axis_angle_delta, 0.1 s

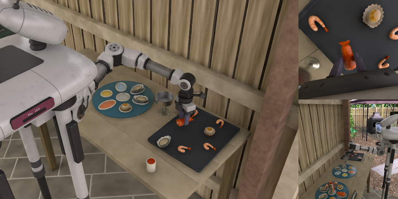R 692 -267 58, 0 0 -100, -43 -90 0, 35. Base. Camera -340 -847 1051, 64 49 -60, 61 -79 0

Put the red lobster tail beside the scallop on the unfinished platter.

position: -0.5 2.5 3.8; rotation: 0.15 0.42 0.89 1.1; gripper: 3.4
base: 0.0 0.0 0.0
